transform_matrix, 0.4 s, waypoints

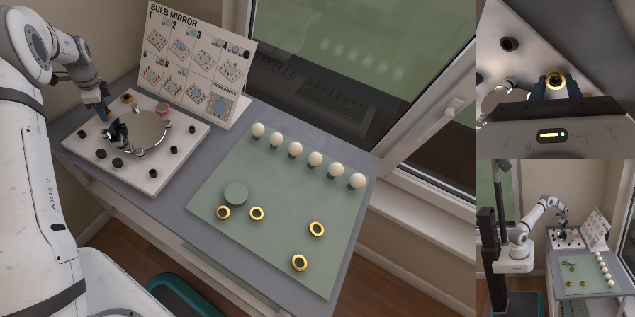R 463 553 46, 1 0 -100, 61 79 1, 39. Base. Camera 205 -106 671, 50 26 -82, 56 -82 8
matrix: -0.791 0.612 0.012 0.463 0.612 0.791 0.003 0.553 -0.008 0.010 -1.000 0.046; gripper: 0.039
base: 0.000 0.000 0.000

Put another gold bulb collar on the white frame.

matrix: -0.791 0.612 0.004 0.463 0.612 0.791 0.003 0.553 -0.002 0.005 -1.000 0.039; gripper: 0.050
